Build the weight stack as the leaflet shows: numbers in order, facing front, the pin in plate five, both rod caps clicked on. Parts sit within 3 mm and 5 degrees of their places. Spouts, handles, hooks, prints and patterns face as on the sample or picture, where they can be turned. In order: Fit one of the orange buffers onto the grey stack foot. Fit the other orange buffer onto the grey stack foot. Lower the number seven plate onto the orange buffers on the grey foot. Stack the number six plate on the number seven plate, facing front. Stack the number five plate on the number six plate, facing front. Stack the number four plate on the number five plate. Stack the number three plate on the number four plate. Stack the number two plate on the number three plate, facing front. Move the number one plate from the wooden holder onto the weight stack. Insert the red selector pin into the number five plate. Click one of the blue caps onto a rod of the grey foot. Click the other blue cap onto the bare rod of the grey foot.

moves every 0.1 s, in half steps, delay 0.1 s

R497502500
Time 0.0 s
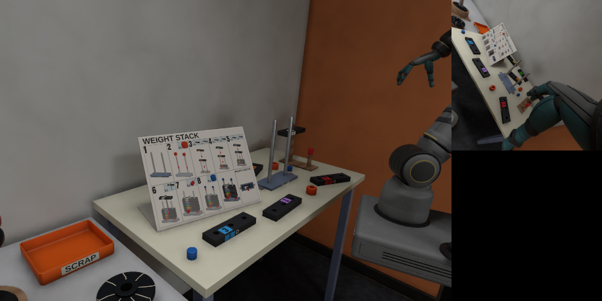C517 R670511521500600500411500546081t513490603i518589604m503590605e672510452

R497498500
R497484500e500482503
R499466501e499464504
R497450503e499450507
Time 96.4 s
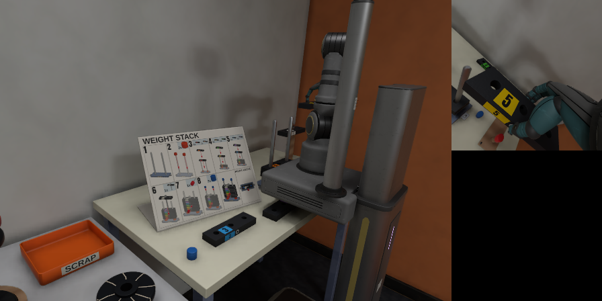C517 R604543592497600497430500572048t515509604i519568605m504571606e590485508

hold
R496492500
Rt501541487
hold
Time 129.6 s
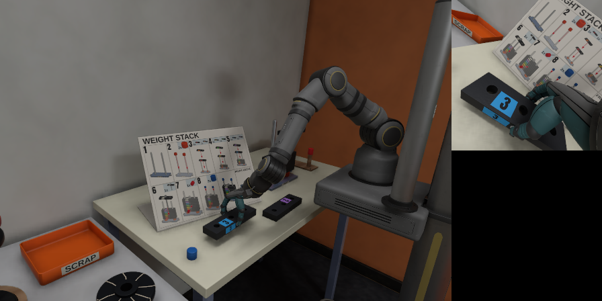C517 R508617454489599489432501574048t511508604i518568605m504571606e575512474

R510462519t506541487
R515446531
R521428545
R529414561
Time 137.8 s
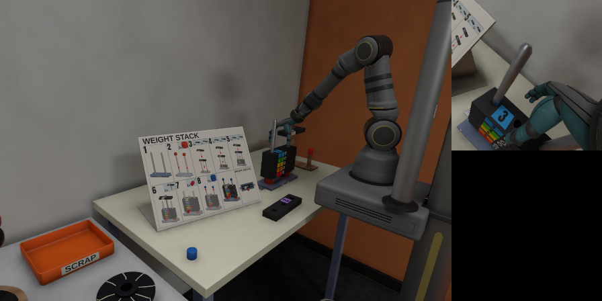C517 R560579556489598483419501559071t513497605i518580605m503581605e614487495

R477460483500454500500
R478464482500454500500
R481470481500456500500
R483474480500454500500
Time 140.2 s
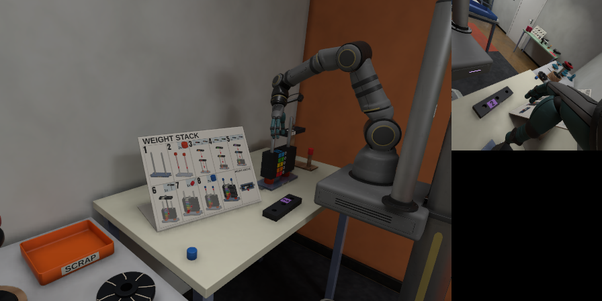C517 R555565528516598493455501411070t513498605i518580606m503581606e601492499

R503524461500456500500
R504528459500454500500
R504532459500454500500
R505534457500454500500
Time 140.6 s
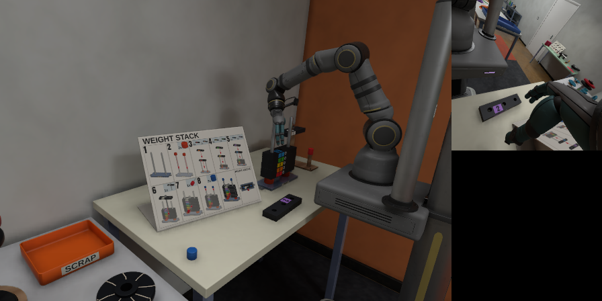C517 R555569521517599498481501402070t513498605i518580606m503581606e599493498

R503538456500456500500
R503540456499456502500
R504542454499456502500
R504546454499454502500
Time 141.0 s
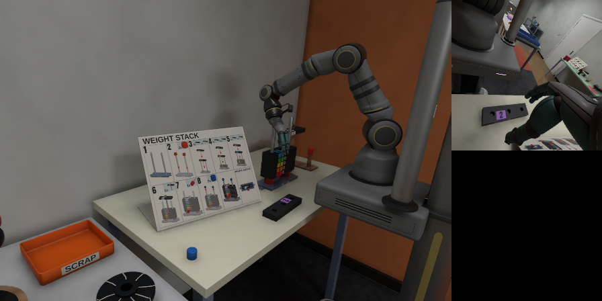C517 R556576513517599503510501400070t513498605i518580606m503581606e596494496

R505550453500454500500e477510479
R503554452500454500500
R503558452500456500500
R503566452499456502500
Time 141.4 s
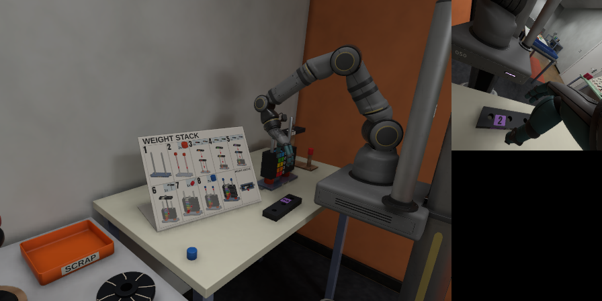C517 R556584504515599507538501407070t513498605i518580606m503581606e593495492

R503580452499456502500
R504594454499456502500
R504602463500464500500
R502600474499474502500e451546485
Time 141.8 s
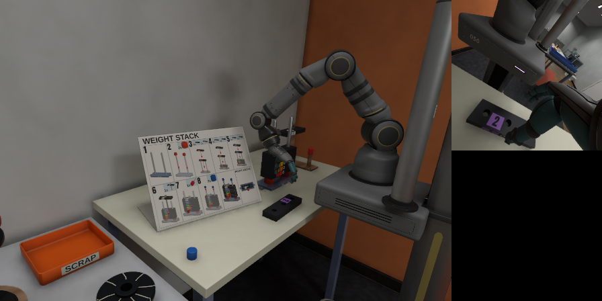C517 R557598496512599511562501422070t513498605i518580606m503581606e586500489

R501580485499486502500
R501554494499494502500
R501528498500498500500
hold
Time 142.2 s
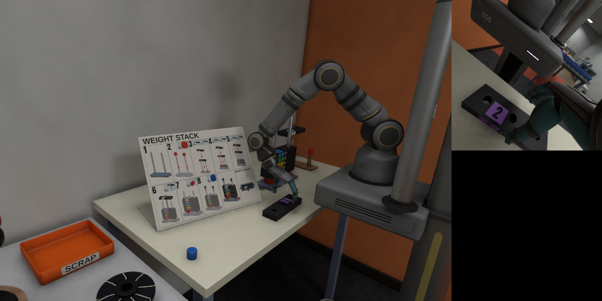C517 R557613492511599512571501430070t513498605i518580606m503581606e578507488

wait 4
R501502503
hold
hold
R503502504
R505504503499500497500e502498513
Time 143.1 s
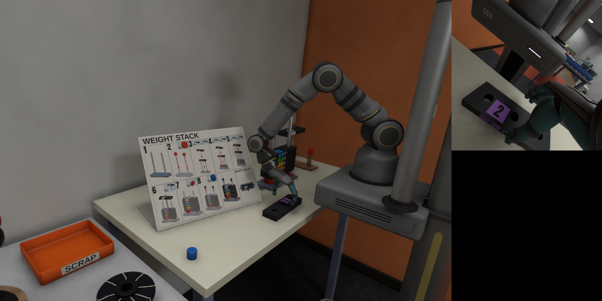C517 R557614492511599512571501430070t513498605i518580606m503581606e578508488

R511508501500500496500e502500530
R512508499498500495500e505502550
R507506499e511502565
R500502500500500500500e517504570
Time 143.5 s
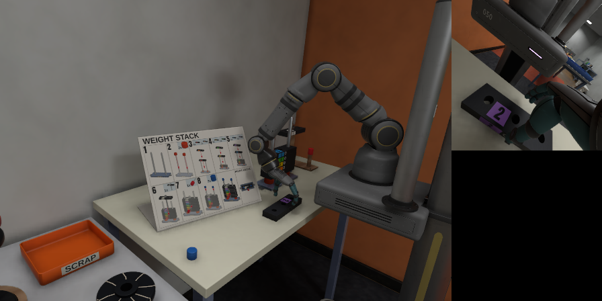C517 R558615492513598512571499430070t513498605i518580606m503581606e578508492

R493496501500500504500e520502565
R490494502502500505500e518500548
R492496502e512498529
R495500502501500503500
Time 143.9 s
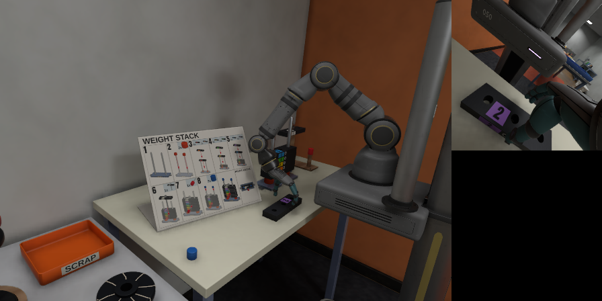C517 R558614492512599512572500430070t513498605i518580606m503581606e581509504

hold
hold
hold
R502514501
R502526501
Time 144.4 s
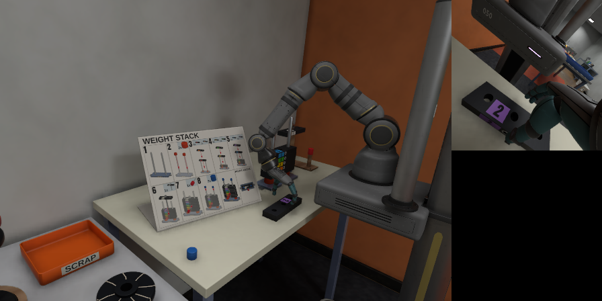C517 R557614492511599512572501430070t513498605i518580606m503581606e581509505

R502538501497500501500
R502544501
R502542501
R502534501
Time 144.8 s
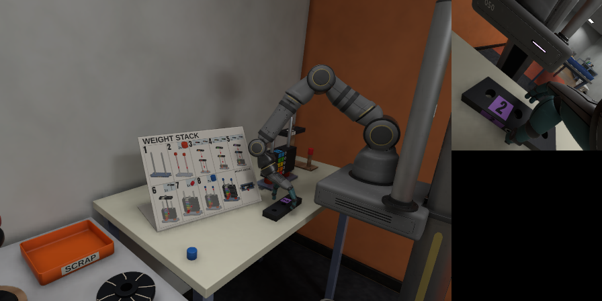C517 R557620492510599511571500430070t513498605i518580606m503581606e579513506

R502520501
hold
hold
hold
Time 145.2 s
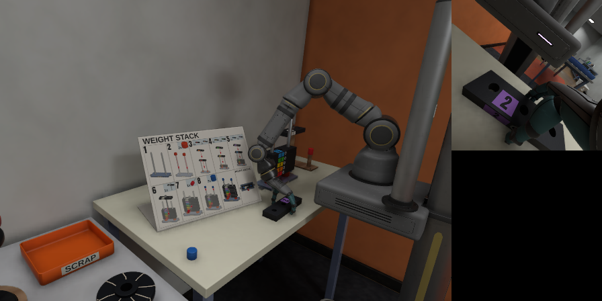C517 R557624492510599511572500430070t513498605i518580606m503580605e577516507

Rt500504500i500496500m500495500
hold
Rt500504500i500496500
Rt500504500i500496500m500495500
Rt500504500i500496500m500495500
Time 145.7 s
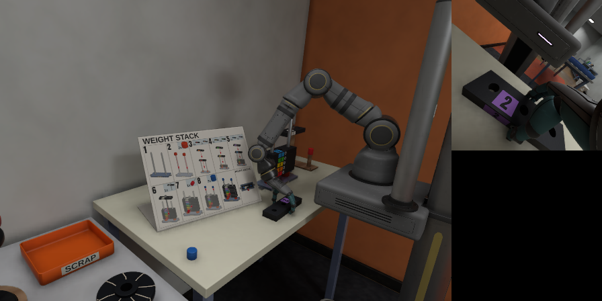C517 R557624492510599511572500430061t513502605i518576606m503576606e577515507

Rt500504500i500496500m500495500
Rt500504500i500496500m500495500
Rt500499500i500495500m500500499
hold
R499502502t499500500i499500500m500499500
Rt501516499i499491499m500494499
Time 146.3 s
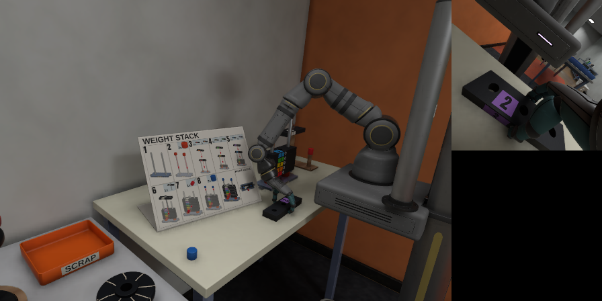C517 R557624491510599511572500430054t513505605i518570606m503572605e577515507

Rt502532495i499481497m500488499
Rt503541489i499473494m500484497
hold
R502500501t503540488i500473493m501482496
R500494500
R502488501
R502478501
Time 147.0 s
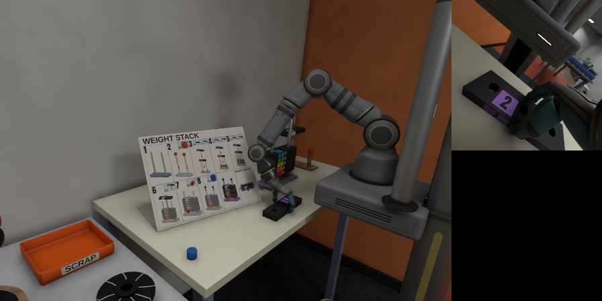C517 R557624492510599511571500430048t513509605i518568605m504571605e577515507

R502468501
R500460500
R499466502
R500466500
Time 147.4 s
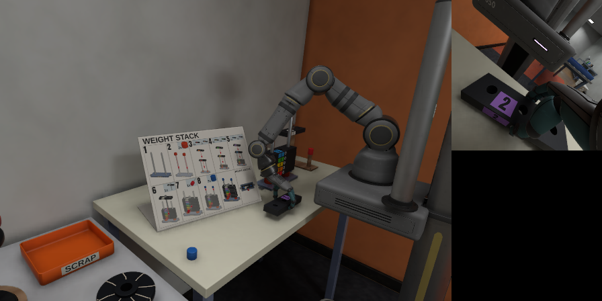C517 R557619492510599511571500430048t512509605i518568605m504571605e579513507

hold
hold
hold
hold
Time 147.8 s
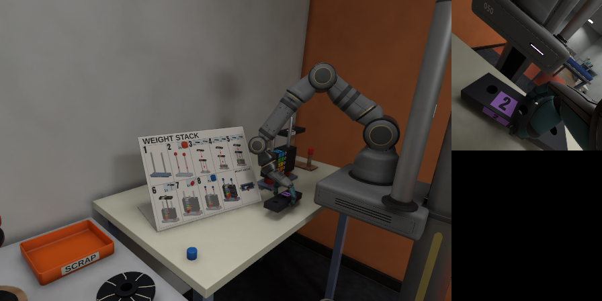C517 R557617492510599511571500430048t512509605i518568605m504571605e580511506

R501484503500502500500t505540487
R501472507500506500500
R500452516500512500500
R499434524500520500500
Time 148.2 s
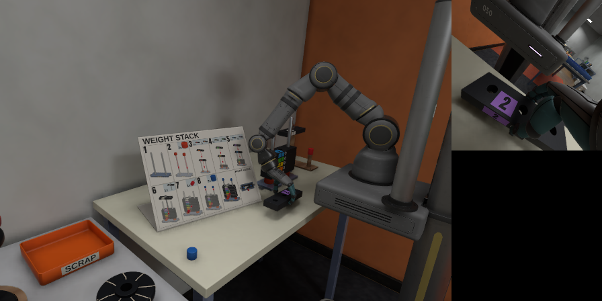C517 R557614492511599511570500429048t512509605i518568605m504571605e581510506

R497412535502528501500
R497396544503536499500
R498384551501542498500
R496380554501544498500
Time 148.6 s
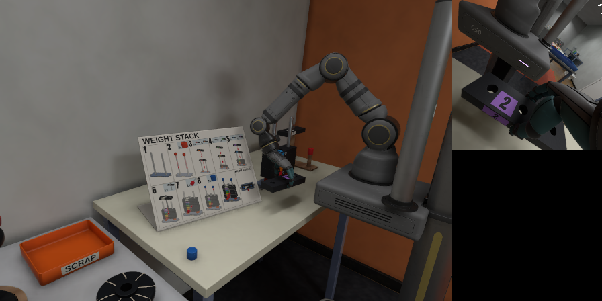C517 R556599498512599509556501417048t513509605i518568605m504571605e589502507

R496378554500544500500
R496380554500546500500
R499386554501546498500
R500394555501546498500
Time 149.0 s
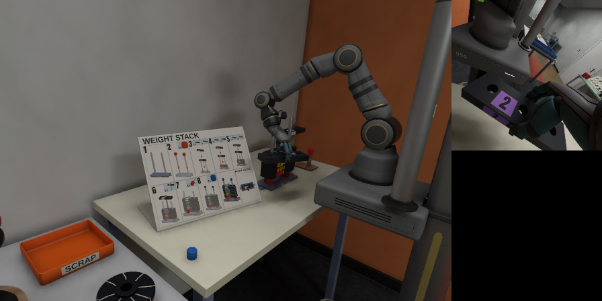C517 R555578508514599505530501405048t513509605i518568605m504571605e600495506

R500400555499544497500
R503406554498544499500
R506414553500546500500
R509422552501546498500
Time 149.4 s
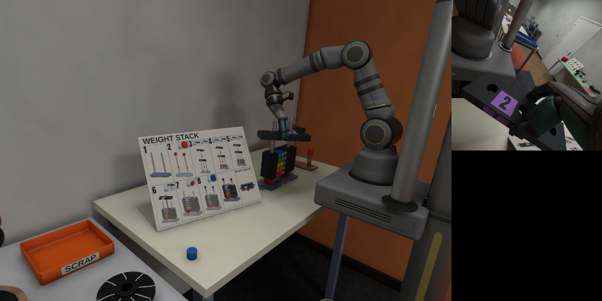C517 R555561518516599501502500400048t513509605i518568605m504571605e606491504

R511432551501546498500
R512442550501544498500
R514454546500544500500
R515464544498544499500
